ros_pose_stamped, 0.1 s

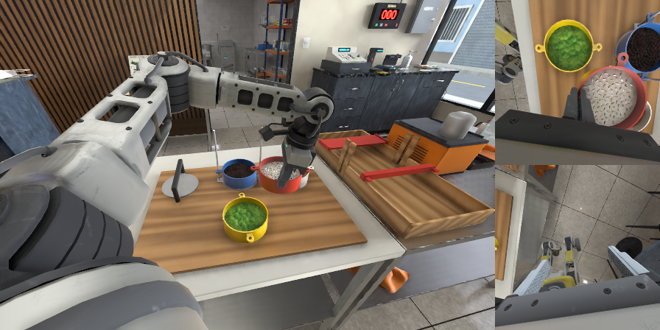R 314 -255 386, 0 0 -100, 0 -100 0, 110. L 444 267 148, -14 17 -98, 78 63 0, 4. Base. Head 44 35. Camera 103 62 473, 59 57 -57, 70 -71 0
right_pose: {position: {x: 0.3135, y: -0.2547, z: 0.3858}, orientation: {x: -1.000, y: 0.000, z: 0.000, w: 0.000}}
right_gripper: {position: 0.1100}
left_pose: {position: {x: 0.4444, y: 0.2673, z: 0.1484}, orientation: {x: -0.427, y: -0.897, z: -0.048, w: 0.101}}
left_gripper: {position: 0.0035}
base: {forward: 0.0000, left: 0.0000, turn_left: 0.000}
head: {pan: 0.775, tilt: 0.610}

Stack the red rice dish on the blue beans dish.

right_pose: {position: {x: 0.3132, y: -0.2547, z: 0.3858}, orientation: {x: -1.000, y: 0.000, z: 0.000, w: 0.000}}
left_pose: {position: {x: 0.4336, y: 0.3085, z: 0.1774}, orientation: {x: -0.399, y: -0.910, z: -0.049, w: 0.101}}
left_gripper: {position: 0.0005}
base: {forward: -0.0001, left: -0.0001, turn_left: 0.000}
head: {pan: 0.773, tilt: 0.610}
